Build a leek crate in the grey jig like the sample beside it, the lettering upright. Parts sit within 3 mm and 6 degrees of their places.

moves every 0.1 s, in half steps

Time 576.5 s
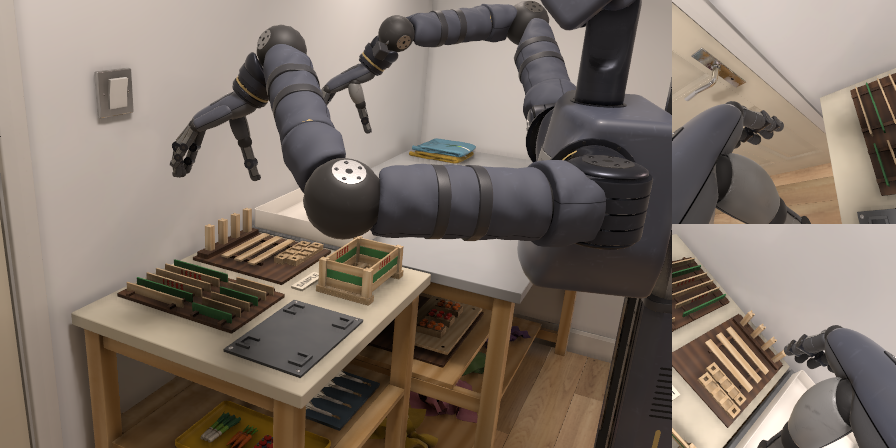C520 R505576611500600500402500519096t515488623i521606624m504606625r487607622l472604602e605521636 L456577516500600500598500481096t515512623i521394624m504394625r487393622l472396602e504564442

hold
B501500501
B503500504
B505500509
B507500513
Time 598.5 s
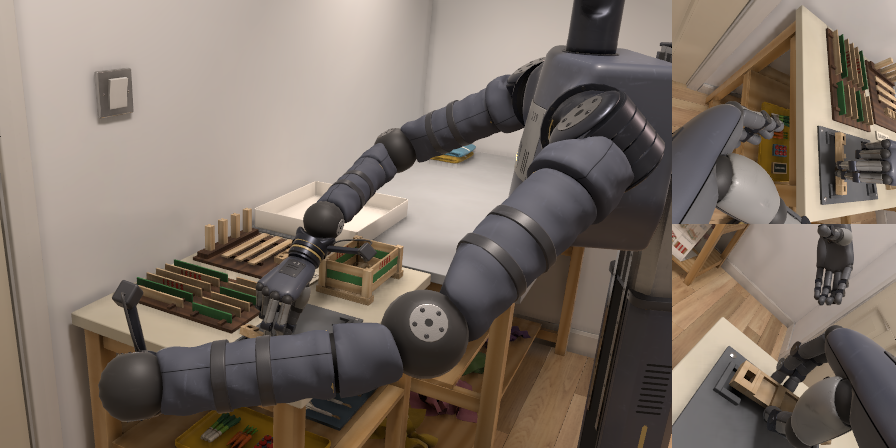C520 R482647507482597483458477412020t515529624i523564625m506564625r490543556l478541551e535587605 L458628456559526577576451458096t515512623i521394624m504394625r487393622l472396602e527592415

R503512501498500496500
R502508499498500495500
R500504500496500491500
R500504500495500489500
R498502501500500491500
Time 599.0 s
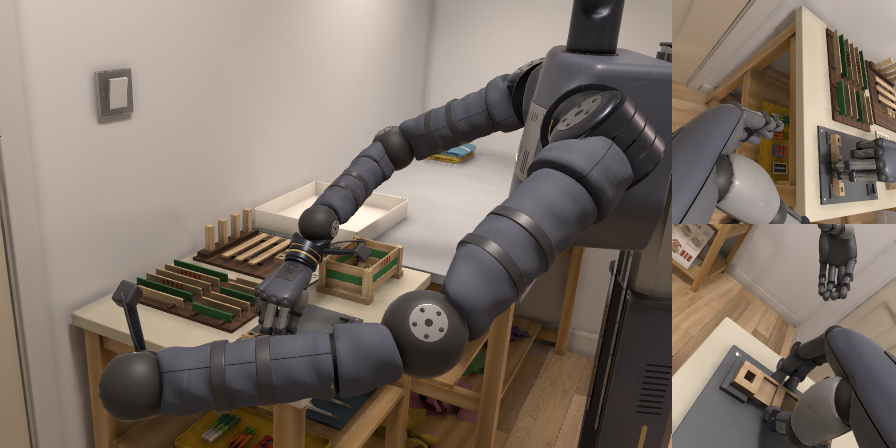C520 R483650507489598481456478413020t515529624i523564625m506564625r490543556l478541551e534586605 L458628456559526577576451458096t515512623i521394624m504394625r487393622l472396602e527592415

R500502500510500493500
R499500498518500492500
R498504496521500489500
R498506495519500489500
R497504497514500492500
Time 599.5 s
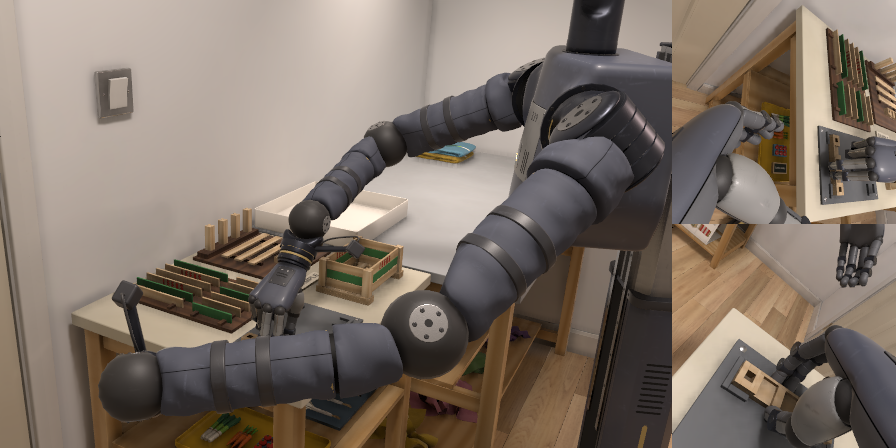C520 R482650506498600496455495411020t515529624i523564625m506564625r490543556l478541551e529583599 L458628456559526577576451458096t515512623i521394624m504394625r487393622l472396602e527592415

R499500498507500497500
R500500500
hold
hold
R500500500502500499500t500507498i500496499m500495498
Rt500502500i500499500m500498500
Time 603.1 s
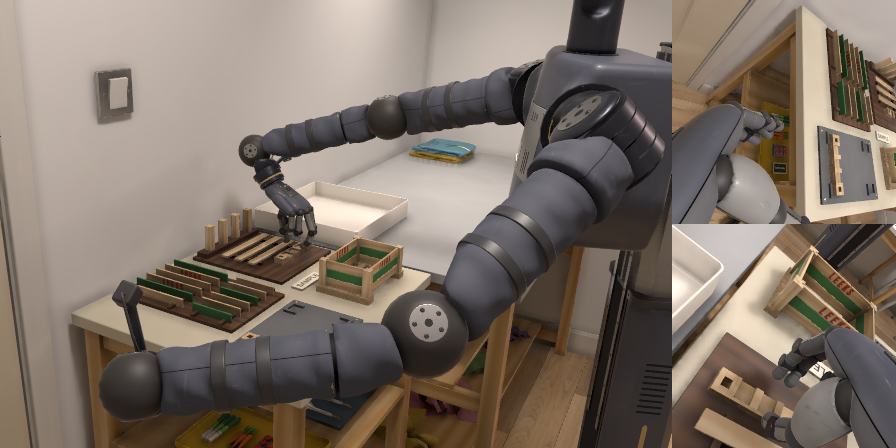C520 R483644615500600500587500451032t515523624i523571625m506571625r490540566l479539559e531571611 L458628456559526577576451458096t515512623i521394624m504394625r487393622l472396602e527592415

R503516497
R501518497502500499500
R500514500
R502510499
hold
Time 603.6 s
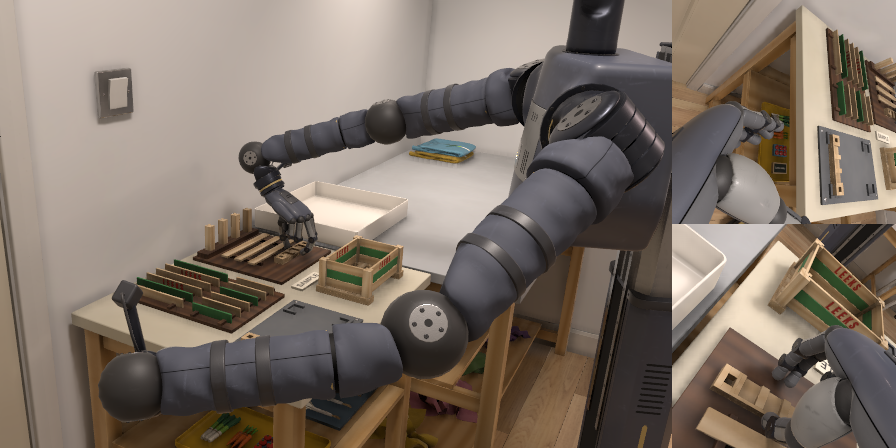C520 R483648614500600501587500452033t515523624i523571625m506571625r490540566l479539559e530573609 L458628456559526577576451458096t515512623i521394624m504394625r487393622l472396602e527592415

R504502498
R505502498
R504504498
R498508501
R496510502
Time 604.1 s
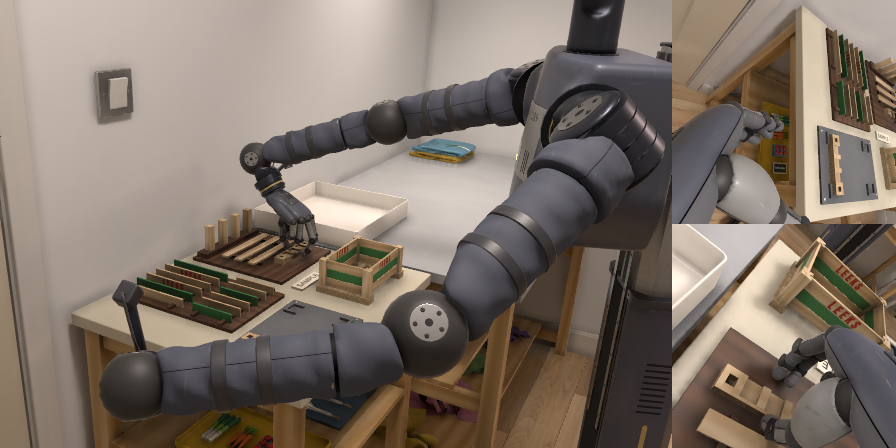C520 R484649614500600501587500451034t515522624i523571625m506571625r490540566l479539559e531573609 L458628456559526577576451458096t515512623i521394624m504394625r487393622l472396602e527592415

R498512501
hold
R500502500
hold
hold
Rt500503500i500496500m500495500
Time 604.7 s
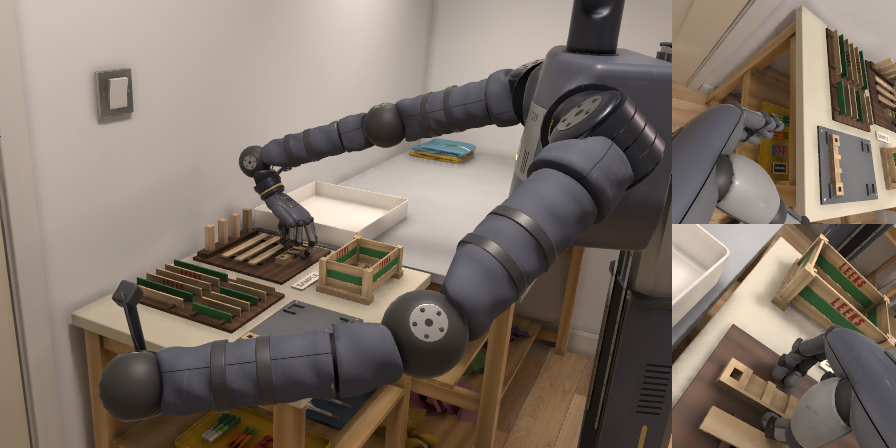C520 R483650614500600501587500451033t515523624i523571625m506571625r490540566l479539559e529574607 L458628456559526577576451458096t515512623i521394624m504394625r487393622l472396602e527592415

Rt500504500i500495500
Rt500504500i500495500m500495500
Rt500504500i500495500m500494500
Rt500504500i500495500m500495500
Rt500501500i500495500m500494500
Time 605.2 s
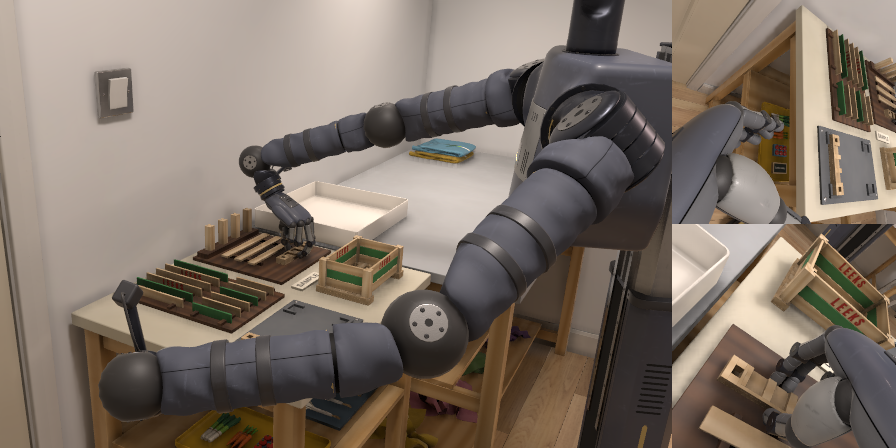C520 R483650614500600501587500451021t515527624i524564626m507563626r490540566l479539559e529574607 L458628456559526577576451458096t515512623i521394624m504394625r487393622l472396602e527592415

Rt500502500i500499500m500498499
Rt500507498i500498499m500497498r500500499l500500499
R500500500t501512497i499497498m499496497r500500497l500500497
Rt501513497i499495498
R501496497i499494498m499494498r500500497
R500482491498506501500m500494498r500500497l501501498
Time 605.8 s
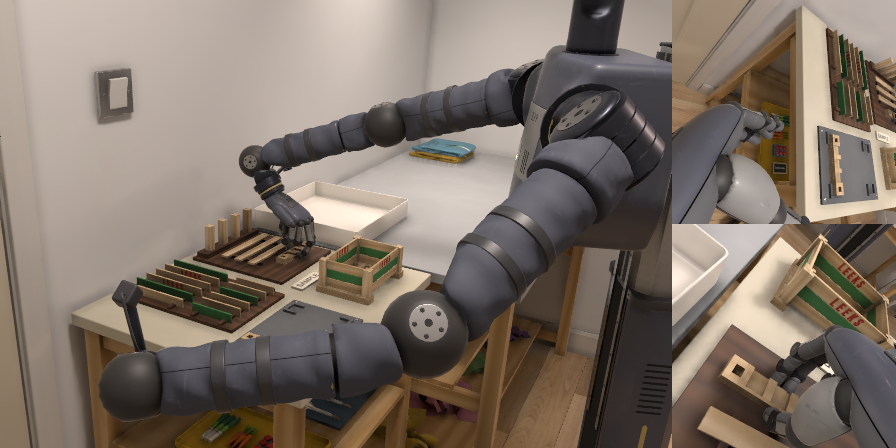C520 R483649614500600501587500451020t515528624i523563625m506563625r490540563l479539556e530574607 L458628456559526577576451458096t515512623i521394624m504394625r487393622l472396602e527592415

R503466481498514501500l501501498
R509454457497528503500r500500497l501501498e542472571
R514448433495542504500r500500497l500500498e556472578
R520444417493552505500e561480574
R519442409491556504500r500501497l500500498e558482562
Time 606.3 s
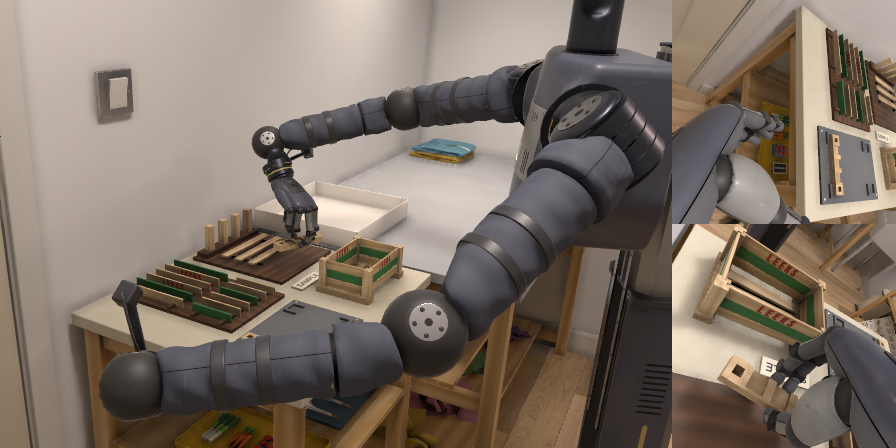C520 R486636598496600498565501424020t515528624i523563625m506563625r491540559l479540553e541568624 L458628456559526577576451458096t515512623i521394624m504394625r487393622l472396602e527592415

R519446404491558504500e556488552
R519450404488558503500e554492544
R520466406488558503500r499501499l500501499e548500534
R518486407487558501500e542500527
R517500405487558501500
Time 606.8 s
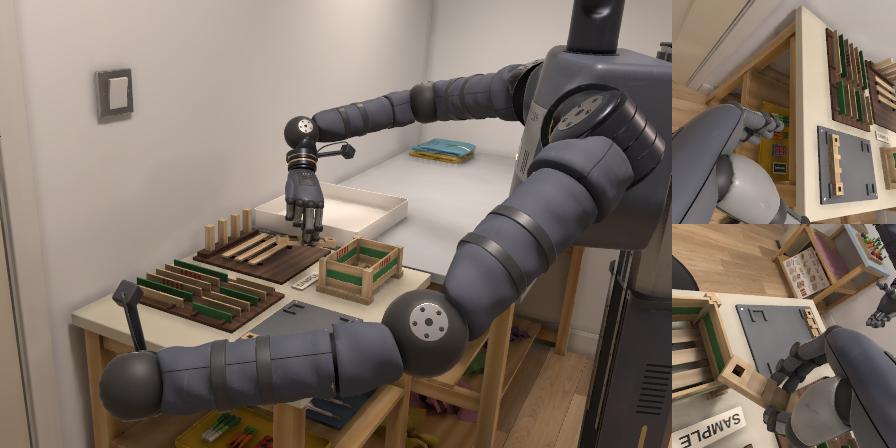C520 R491627573491599493518495402020t515528624i523563625m506563625r490542557l478541551e554566635 L459628456559526576576451458096t515512623i521394624m504394625r487393622l472396602e527592415

R517508405487558501500r500502499l500501499
R518530407487558501500
R517554410487556501500
R515562419487550501500
R513558431487542501500
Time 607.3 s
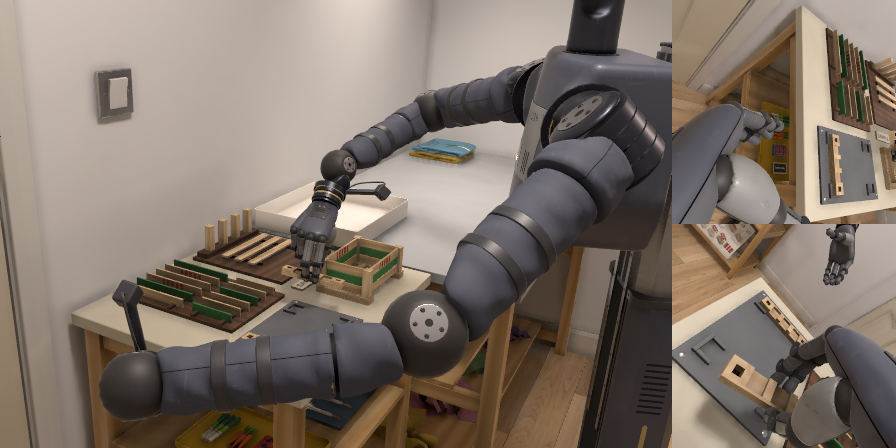C520 R495638549486598488469485406020t515528624i523563625m506563625r490543556l478542551e558571635 L458628456559526577576451458096t515512623i521394624m504394625r487393622l472396602e527592415

R513552440489534500500
R510544454492524501500
R506532473494516501500
R501516488
hold
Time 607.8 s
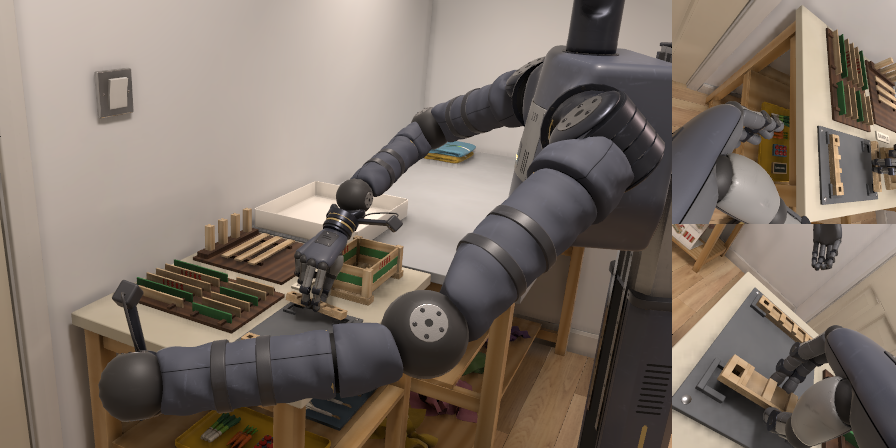C520 R497646541484598485454479414020t515528624i523563625m506563625r490543556l478542551e557580632 L458628456559526577576451458096t515512623i521394624m504394625r487393622l472396602e527592415

R500500500500502500500
hold
hold
R503502501503496501500
R507504501503494501500
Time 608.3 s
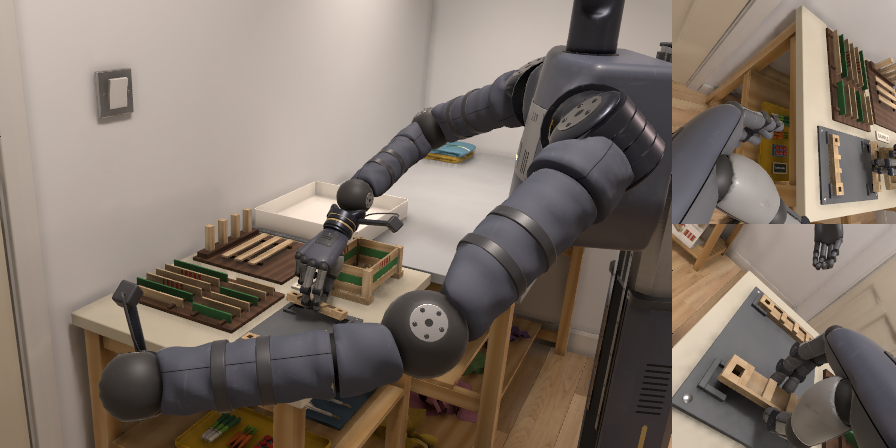C520 R497647541484598486455480413020t515528624i523563625m506563625r490543556l478542551e557580632 L458628456559526577576451458096t515512623i521394624m504394625r487393622l472396602e527592415

R505508502503496501500e494492501
R503512501502498499500e493494499
R502510499498500496500
R504508498496500495500
R502506499496500491500
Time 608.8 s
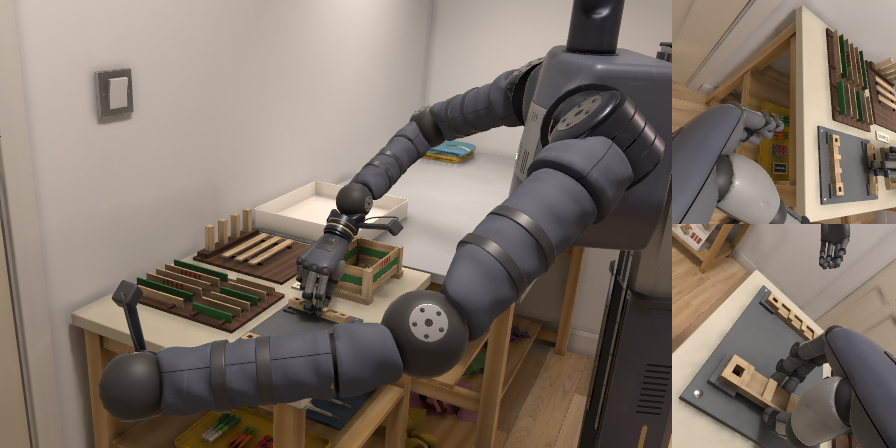C520 R498649541487598485455480413020t515528624i523563625m506563625r490543556l478542551e556579631 L458628456559526577576451458096t515512623i521394624m504394625r487393622l472396602e527592415

R499506503495500489500
R499504503502500490500
R500502500510500493500
R499502498518500492500
R498504496521500489500
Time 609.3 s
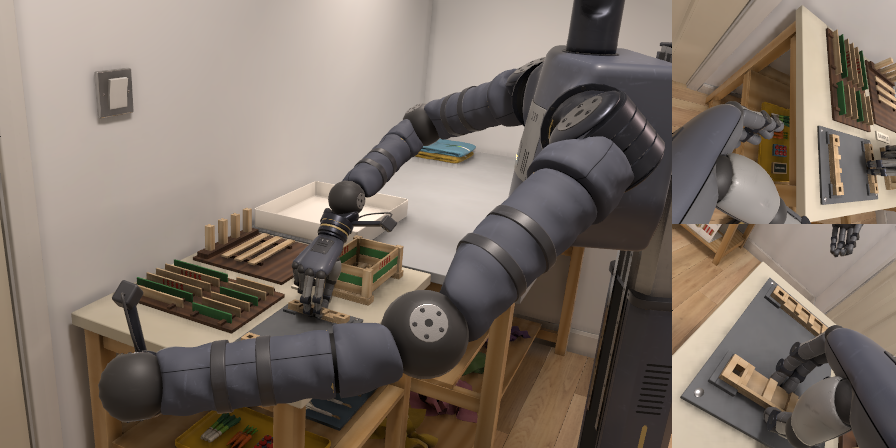C520 R498650541496600493454492412019t515529624i524563625m506563625r490543556l478542551e552578629 L458628456559526577576451458096t515512623i521394624m504394625r487393622l472396602e527592415

R498506496519500489500
R497506497515500494500
R499502498507500497500
R500502500
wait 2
Rt500509498i500496499m500496499
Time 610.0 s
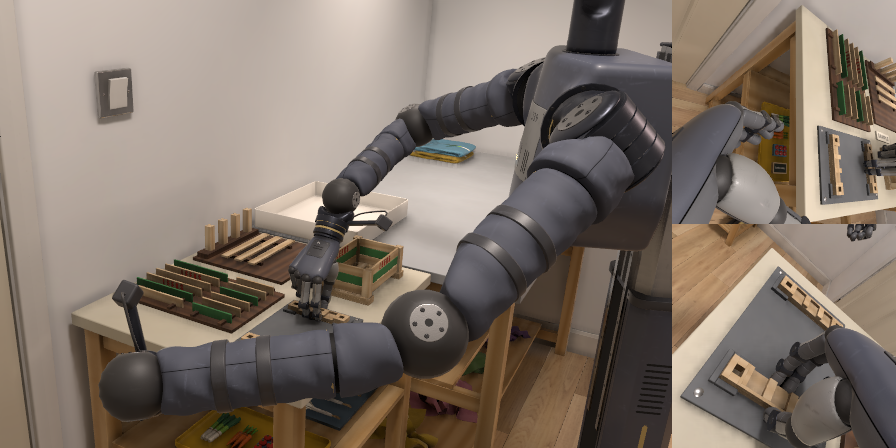C520 R498651541500600501454501411020t515528624i524563625m506563625r490543556l478542551e548577626 L458628456559526577576451458096t515512623i521394624m504394625r487393622l472396602e527592415

R500502500502500499500t500503500i500499500m500499500
Rt500499500i500501500m500501500
R500500500t500498500i500502500m500502500
Rt500497500i500504500m500504500
R500498500t500496500i500505500m500505500
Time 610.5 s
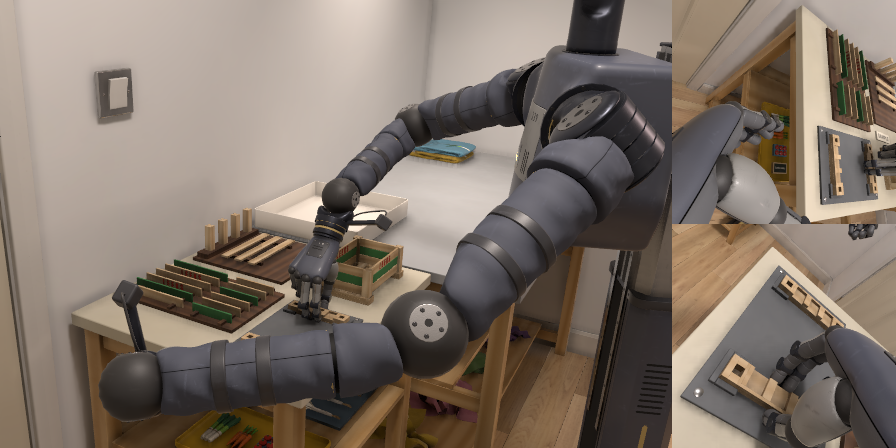C520 R498651541501600502454502411025t515525625i524566625m506566625r490543556l478542551e547577626 L458628456559526577576451458096t515512623i521394624m504394625r487393622l472396602e527592415

R500492500i500506500m500507500r500498504l500498504
R500484500r500499503l500499503
R500478500m500502500r500498507l501498506
R500476500r500499504l501499503
R500484500r500500504l500500502
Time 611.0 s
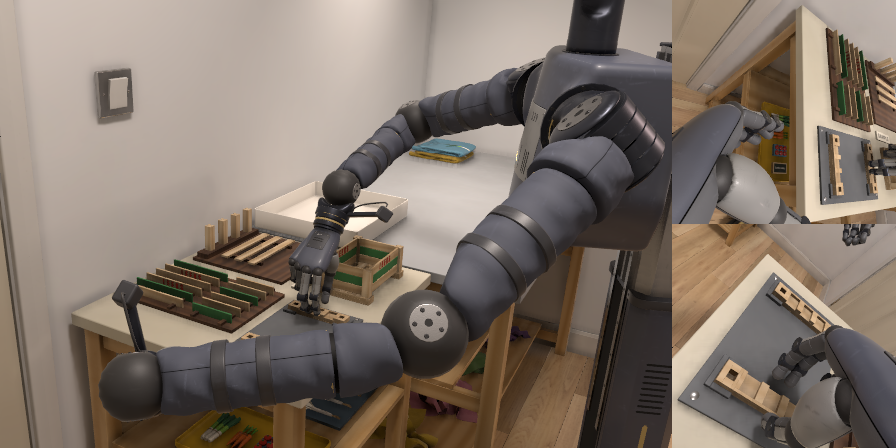C520 R498646541500600502454502411033t515523625i524571625m506571625r490541562l479539556e548576627 L458628456559526577576451458096t515512623i521394624m504394625r487393622l472396602e527592415

R500494500r500500502l500500502
Rr500500502
Rr500500502
Rl500500502
Rt500496501i499505502m500496498r500500501
Rt500486502i497516503m499483487
Rt500474500i496527500m499474468
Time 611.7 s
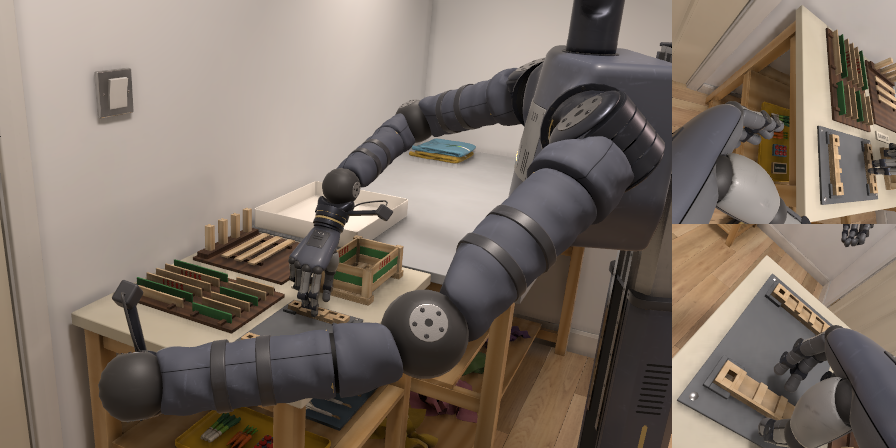C520 R498646541501600502454502411041t515514626i522582628m506559617r490541565l478540559e547575627 L458628456559526577576451458096t515512623i521394624m504394625r487393622l472396602e527592415

Rt500471498i495528497m500478458r500499501
Rt500478497i494519496m501489468
Rm501498483
Rm500499494
Rm500501495
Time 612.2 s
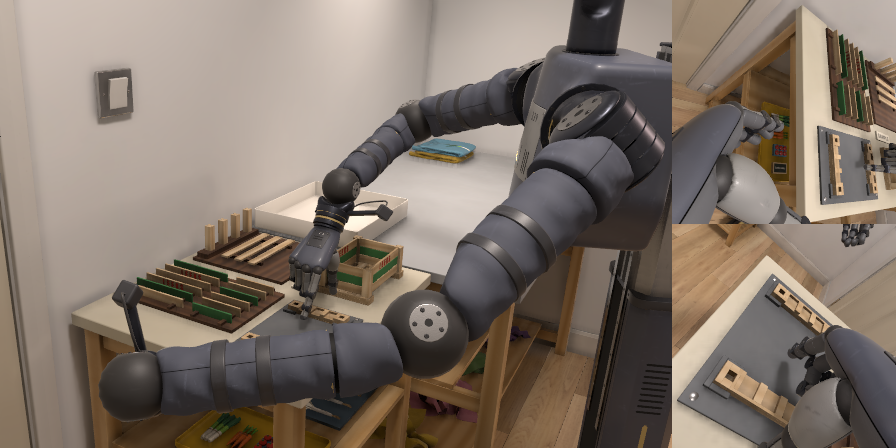C520 R498646541501600502454502411071t515488623i515605624m506542577r490540566l478540560e547575627 L458628456559526577576451458096t515512623i521394624m504394625r487393622l472396602e527592415

hold
hold
hold
hold
R495478518500510500500t500506502i500497501
R486454537500522500500t500515501i499489501
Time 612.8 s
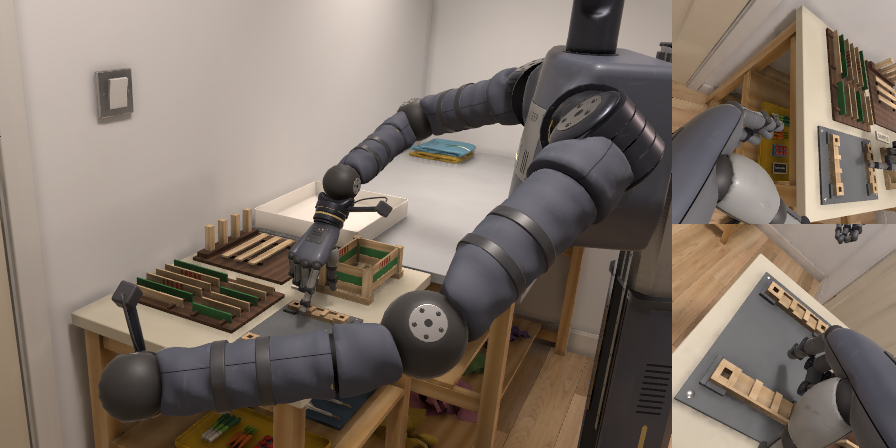C520 R497643543501600502449502414068t515491624i515603625m506544574r490540566l478540560e548574628 L458628456559526577576451458096t515512623i521394624m504394625r487393622l472396602e527592415

R478436555500534500500t500515500i499488501
R473432568500544500500t500511498i500488498
R471448578500550500500t500507494i500489490e540468537
R467470584501554502500t501510487i501487482e537476530
R466486587501556502500t501510485i501490485
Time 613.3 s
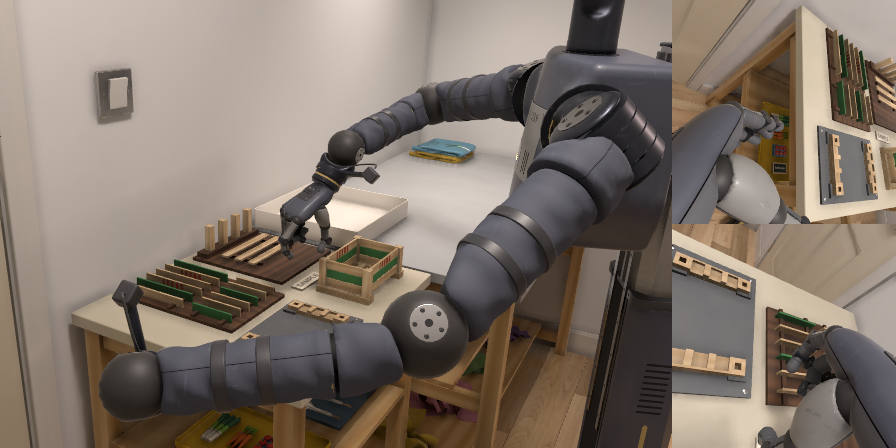C520 R489630563500600502417501444035t516511616i515579612m506544574r490540566l478540560e558567637 L458628456559526577576451458096t515512623i521394624m504394625r487393622l472396602e527592415

R467496589500556500500t501510488i502491492
R467508589500556500500t501512494i501490498
R465516590501556502500i501495500
R465524590501556502500t500504499i500495500
R464528588501556502500i500498500
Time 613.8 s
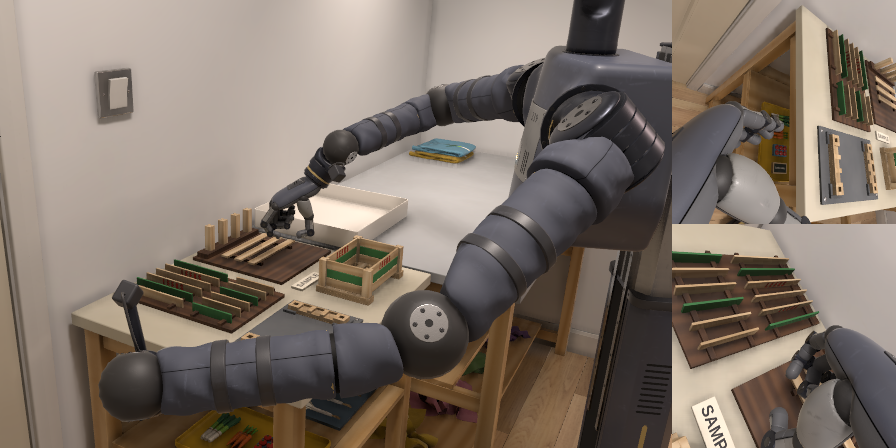C520 R480633587501600501400501494018t517524607i517569608m506544574r490540566l478540560e564568640 L458628456559526577576451458096t515512623i521394624m504394625r487393622l472396602e527592415

R466530587501556502500
R468532586500554500500t500502500e493508494
R467532584501552502500t500500499i500498499r500500499
R470532576501548502500t501503499i501495498m500500497r500500497l501500498
R479530557501538502500t500501500i500499500m500500499r499500500l501500500
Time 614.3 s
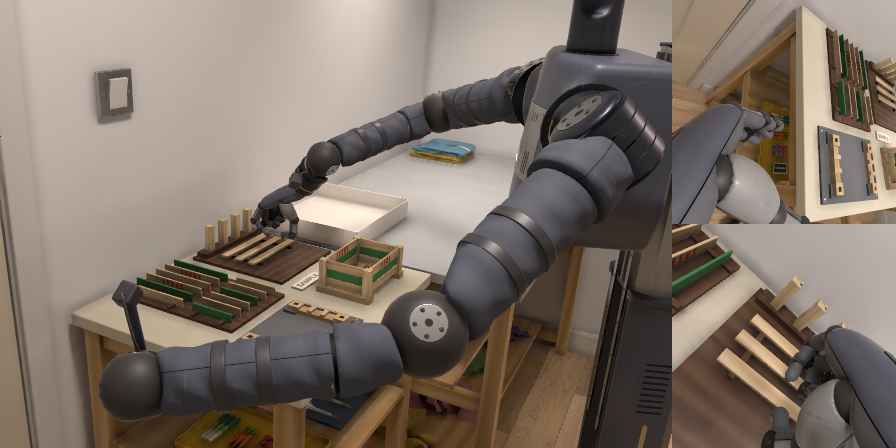C520 R471642610500600500409500541015t517525606i518566607m506544573r490540565l479540559e563572638 L458628456559526577576451458096t515512623i521394624m504394625r487393622l472396602e527592415

R485522540501526502500t500503500i500498500m500500499r500500499l501500499
R493512518500512500500t500500501i499503501m500500502r500500502l500499501
R498504505500504500500r500500501
Ri500502500l500500501
hold
R502502499
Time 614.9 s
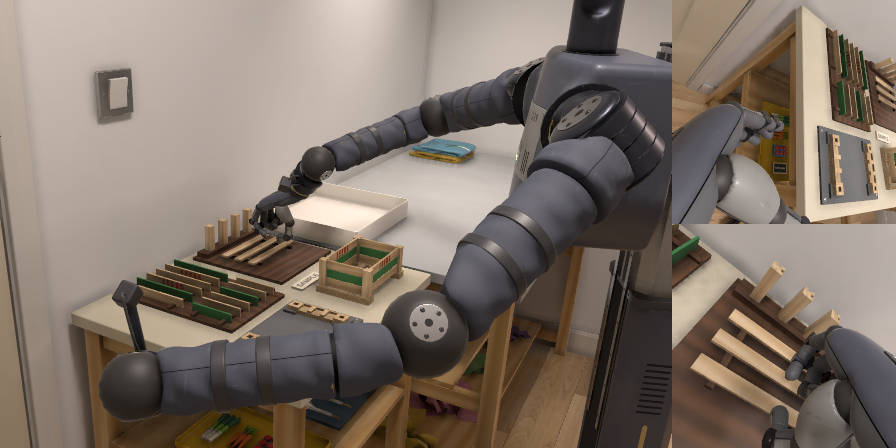C520 R469644613500600500413499548015t517526607i517568607m506544574r490540566l479539560e561574636 L458628456559526577576451458096t515512623i521394624m504394625r487393622l472396602e527592415

R502518499
R500534500
R499536498
R500530500
R500518500
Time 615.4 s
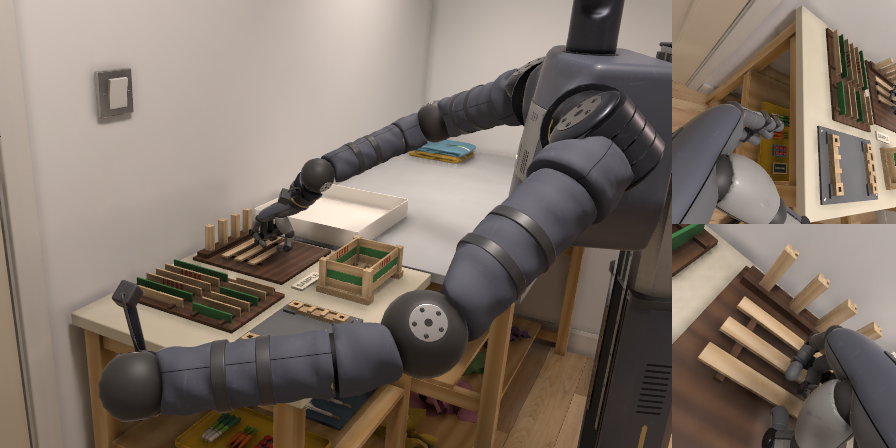C520 R470652613500600500412500548015t517526607i517568607m506544574r490540566l479539560e561577635 L458628456559526577576451458096t515512623i521394624m504394625r487393622l472396602e527592415

R500510500
hold
hold
Ri499500501
hold
Rt501504500i500497501
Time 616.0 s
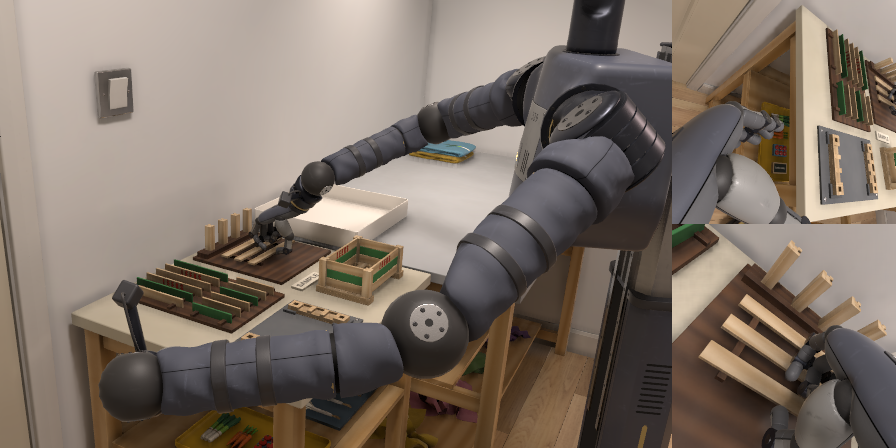C520 R469652613499600500412499548015t517526607i517567607m506544574r490540566l479539560e561577634 L459628456559526577576451458096t515512623i521394624m504394625r487393622l472396602e527592415

Rt500505500i500496501
Ri500496501
Ri500495500
Rt500502500i500495500
Ri501495500
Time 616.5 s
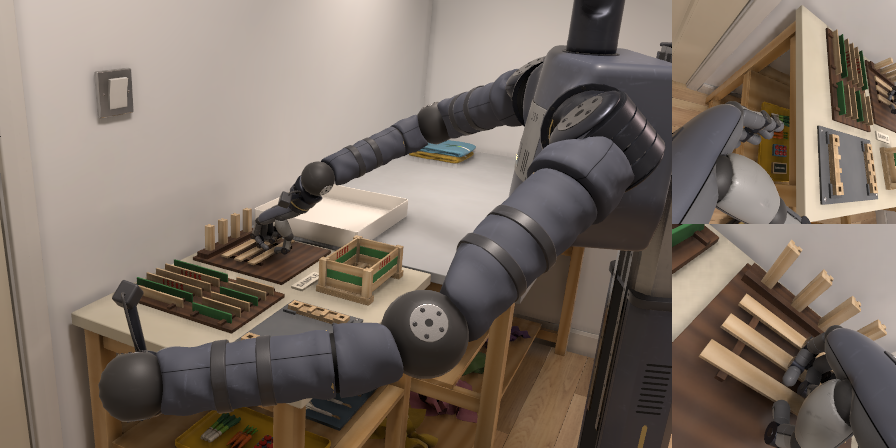C520 R469652613499600500412499548006t517531607i518561608m506544574r490540566l479539560e561577634 L458628456559526577576451458096t515512623i521394624m504394625r487393622l472396602e527592415

Rt501502500i501495500
Rt500499499i500499499
Rt500502498i500498498m500500499r500500499l500500499
Rt500504497i500496497m500500497r500500497l501500497
R502500499i501497499
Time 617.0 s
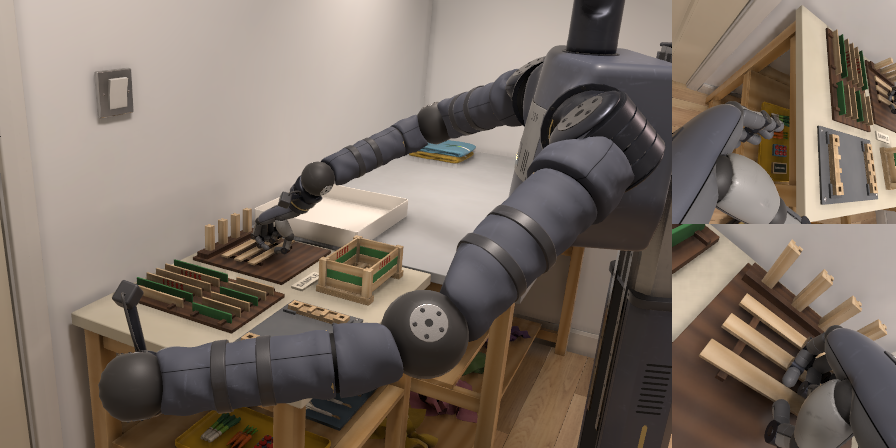C520 R469652613499600500412499548006t518531607i518560607m506544572r490540564l479539558e561577634 L458628456559526577576451458096t515512623i521394624m504394625r487393622l472396602e527592415

R502486495t501504498i501495499m500500497r500500497
R503472481t500504498i501495498m500500497r500500497l501500497
R506468449503500503500m500500497
R511474416504500505500m500500497r500500497e482504488
R515480395505500507500m500500497r500500497l500500498e471512478
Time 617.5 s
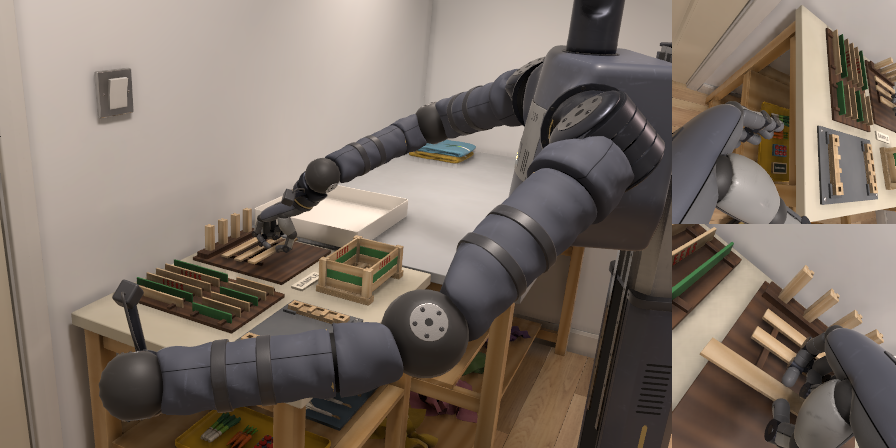C520 R471646600497600503413496548005t518532607i518560608m506544568r490540560l479539555e559577634 L459628456559526577576451458096t515512623i521394624m504394625r487393622l472396602e527592415

R516484392507500506500e467520471
R517490390507500506500m500500497r500501497l500500498e463528461
R517494390505500507500e458532453
R517496390505498507500e456534445
R517498388507498506500i501494497m500501498r500501499l500501499e455534437
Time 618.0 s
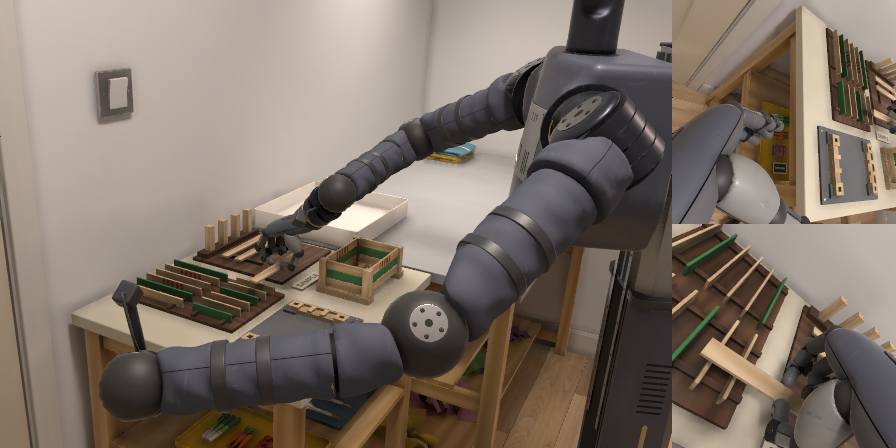C520 R476644570491599508413488547005t518532607i518560608m506544564r490541557l479539552e549585623 L458628456559526577576451458096t515512623i521394624m504394625r487393622l472396602e527592415

R517502388507500506500e455536428
R517508390504500505500e457536423
R517508390504500505500r499501499l500501499e461534417
R516508392505500507500e465532410
R516510401505500507500e473528414
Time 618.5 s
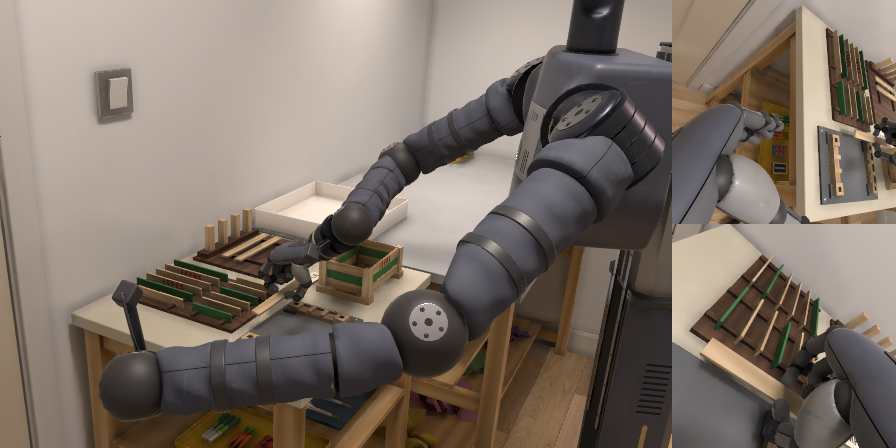C520 R480646541485598513414481547006t518532607i518560608m506545563r490542556l478541551e538594601 L458628456559526577576451458096t515512623i521394624m504394625r487393622l472396602e527592415

R515514415504500505500e479524422
R510516437503500503500
R507516460
R504510483501500502500
R501504497
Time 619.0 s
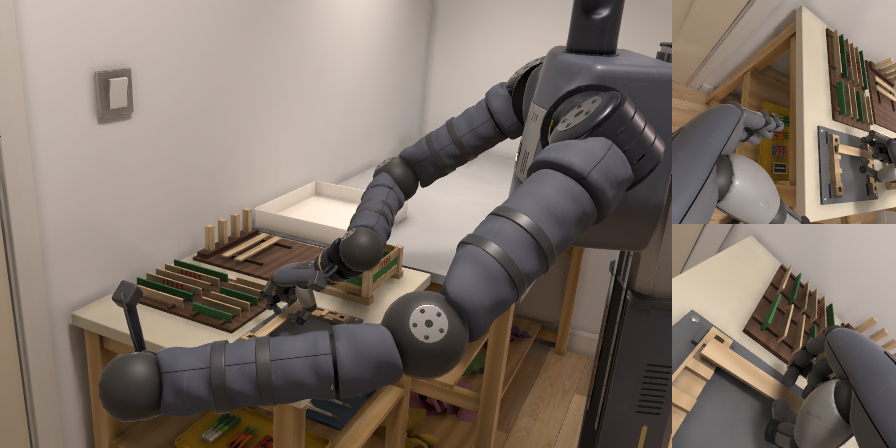C520 R482649529483597516414477546006t518532607i518560608m506545563r490542556l478541551e535598587 L458628456559526577576451458096t515512623i521394624m504394625r487393622l472396602e527592415

hold
hold
R500506500499496503500
R500510500500494504500
R499510498500494504500
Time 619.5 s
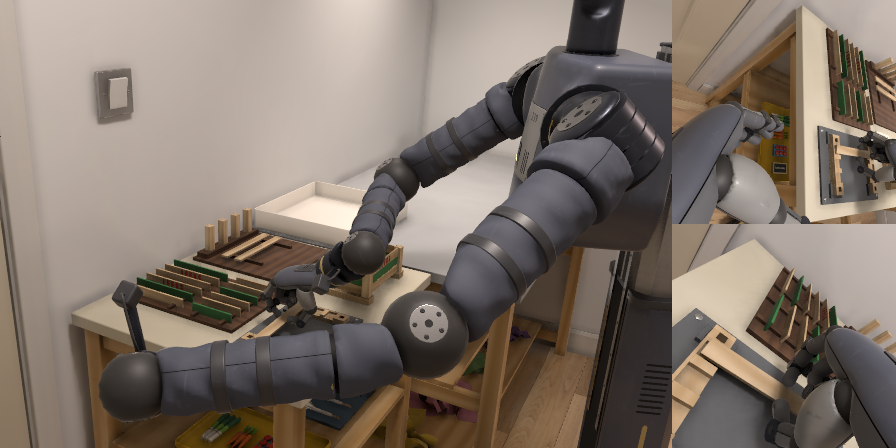C520 R482651529480597515414476544006t518532607i518560608m506545563r490542556l478541551e535599587 L458628456559526577576451458096t515512623i521394624m504394625r487393622l472396602e527592415

R496506495497498503500
R498506496493500503500
R502506499491500504500
R503504501
R502502499497500497500
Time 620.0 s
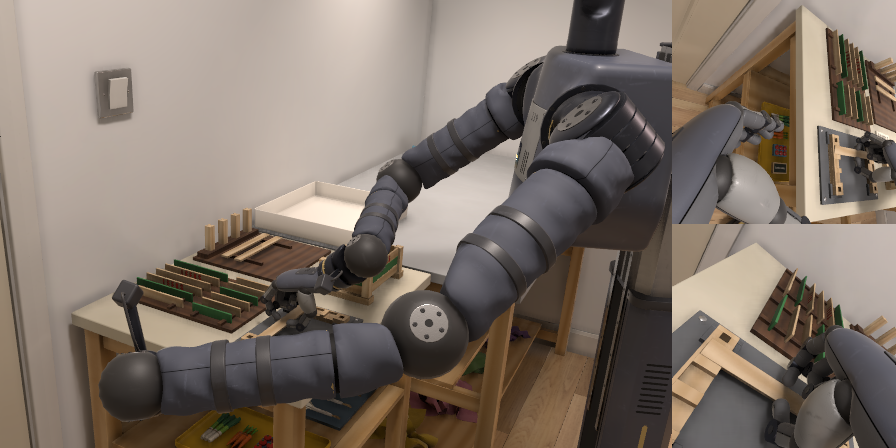C520 R482652528478597510414476545006t518532607i518560608m506545563r490542556l478541551e537600589 L458628456559526577576451458096t515512623i521394624m504394625r487393622l472396602e527592415

R502502499494500487500
R500502500489500479500
R499504503487500475500
R499504503488500477500
R499502503492500486500e497490508
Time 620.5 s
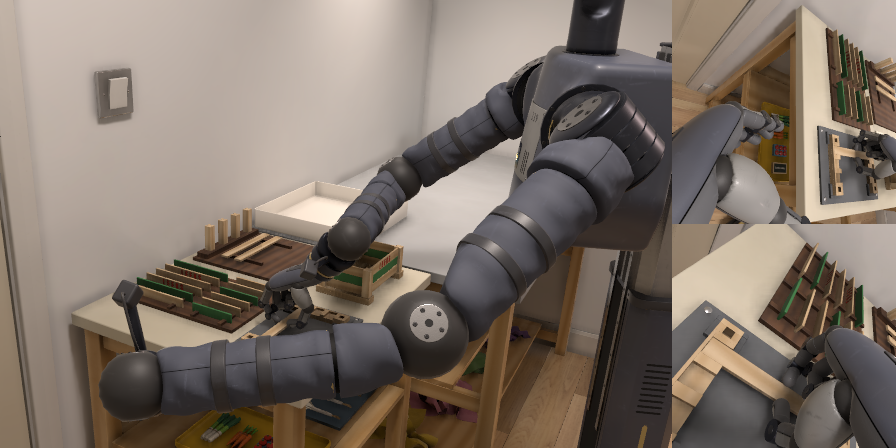C520 R482653528496600500411497546006t518532606i518561608m506545563r490542556l478541551e537599591 L458628456559526577576451458096t515512623i521394624m504394625r487393622l472396602e527592415

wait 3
Rt500502499i501495498r500501500
Rt500501499i500498499
Rt500499500i500501500r500499500
Rt500497500i500502500r500499500
Rt500496501i500504500
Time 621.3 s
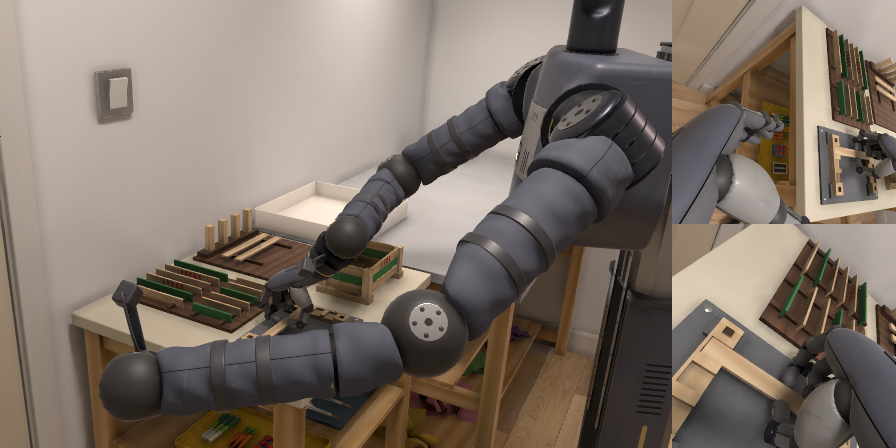C520 R482653528497600500411497546008t518530607i518562608m506545563r490541556l478541551e536598591 L458628456559526577576451458096t515512623i521394624m504394625r487393622l472396602e527592415

Rt499494500i499506500m500500501r500500501l500500501
Rt499496500i499506500m500499505r500499502
Rm500498507r500499506l501498505
R499496503m500499507r500499505l501499504
R498482510m500500506l501499506
